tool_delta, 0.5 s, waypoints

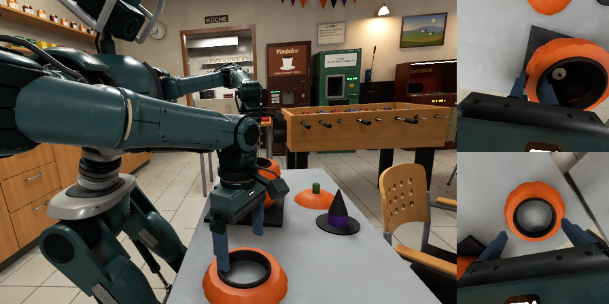R 8 279 415, 0 100 1, -57 1 -82, 110. L 64 219 768, 0 100 1, -22 1 -98, 28. Base. Camera 350, -1 24 97, 100 6 0

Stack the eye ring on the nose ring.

R500500500500500501500 L500500512500500500489 B500500500
